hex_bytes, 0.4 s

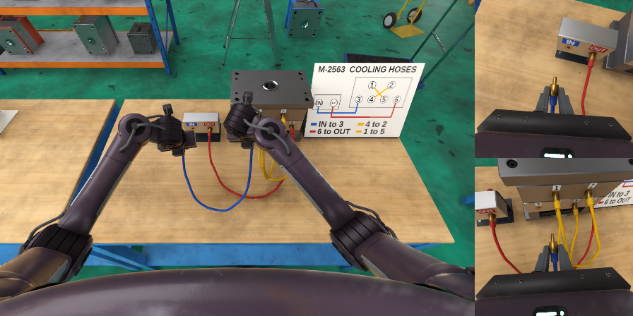R 48 554 443, 19 88 44, 98 -17 -10, 17. L -191 605 451, -8 89 45, 99 1 16, 17. Base. Head 0 56. Camera 1568, 0 83 55, 100 0 0

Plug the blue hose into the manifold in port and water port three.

90B695B3786C81A705FFF92E8DCA837257FE993FFE800800800800800
